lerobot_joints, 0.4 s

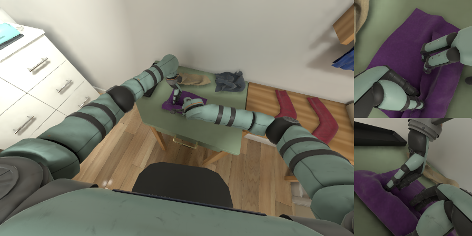R joints 59 26 -71 100 43 -90 120, 484 28 785, 4 21 -98, 100 -3 3, 58, tips 12 4 104, 18 74 105, 3 75 105. L joints 69 16 -45 40 104 -111 37, 523 85 781, -72 17 -67, -54 48 69, 0, tips 12 -36 106, 17 -45 106, 3 -43 106. Torso joints 228. Base. Camera 139 10 1332, 46 8 -88, 13 -99 -2
{"right_j1.pos": 59.5, "right_j2.pos": 25.8, "right_j3.pos": -71.2, "right_j4.pos": 99.5, "right_j5.pos": 42.9, "right_j6.pos": -89.5, "right_j7.pos": 119.7, "right_grip.pos": 71, "right_thumb_x.pos": 12.3, "right_thumb_y.pos": 4.2, "right_thumb_z.pos": 104.3, "right_index_x.pos": 18.0, "right_index_y.pos": 74.2, "right_index_z.pos": 105.4, "right_middle_x.pos": 3.2, "right_middle_y.pos": 74.7, "right_middle_z.pos": 105.0, "left_j1.pos": 69.2, "left_j2.pos": 15.6, "left_j3.pos": -45.2, "left_j4.pos": 39.7, "left_j5.pos": 103.9, "left_j6.pos": -111.3, "left_j7.pos": 37.4, "left_grip.pos": 0, "left_thumb_x.pos": 12.4, "left_thumb_y.pos": -35.5, "left_thumb_z.pos": 105.6, "left_index_x.pos": 16.7, "left_index_y.pos": -45.2, "left_index_z.pos": 106.3, "left_middle_x.pos": 3.2, "left_middle_y.pos": -42.8, "left_middle_z.pos": 106.4, "t1.pos": 227.6, "forward.pos": 0.0, "left.pos": 0.0, "turn_left.pos": 0.0}

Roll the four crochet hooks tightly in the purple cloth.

{"right_j1.pos": 58.8, "right_j2.pos": 25.2, "right_j3.pos": -71.9, "right_j4.pos": 98.2, "right_j5.pos": 41.6, "right_j6.pos": -88.4, "right_j7.pos": 119.3, "right_grip.pos": 72, "right_thumb_x.pos": 12.4, "right_thumb_y.pos": 3.9, "right_thumb_z.pos": 104.3, "right_index_x.pos": 18.0, "right_index_y.pos": 74.1, "right_index_z.pos": 104.6, "right_middle_x.pos": 3.2, "right_middle_y.pos": 74.9, "right_middle_z.pos": 105.0, "left_j1.pos": 69.2, "left_j2.pos": 15.6, "left_j3.pos": -45.2, "left_j4.pos": 39.7, "left_j5.pos": 103.9, "left_j6.pos": -111.3, "left_j7.pos": 37.4, "left_grip.pos": 0, "left_thumb_x.pos": 14.4, "left_thumb_y.pos": -51.5, "left_thumb_z.pos": 100.0, "left_index_x.pos": 16.4, "left_index_y.pos": -32.1, "left_index_z.pos": 101.1, "left_middle_x.pos": 3.9, "left_middle_y.pos": -35.9, "left_middle_z.pos": 102.7, "t1.pos": 227.6, "forward.pos": 0.0, "left.pos": 0.0, "turn_left.pos": 0.0}
